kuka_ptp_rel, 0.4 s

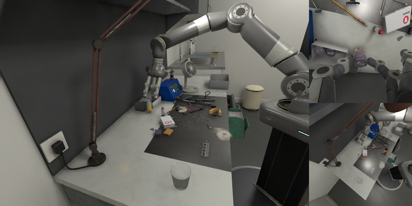R joints 78 43 42 76 -40 74 -114, 505 -508 953, 21 1 -98, 56 82 13, 33, tips 0 -29 176, 30 105 171, 0 27 178, -30 105 171. Torso joints 666. Camera 827 312 1285, -33 -85 -42, -92 39 -8

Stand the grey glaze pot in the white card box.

PTP_REL {A1 4.36, A2 7.75, A3 3.09, A4 -9.54, A5 -1.09, A6 -0.81, A7 -16.62}
GRIP(18.0)
SET_torso({t1 -1.0})
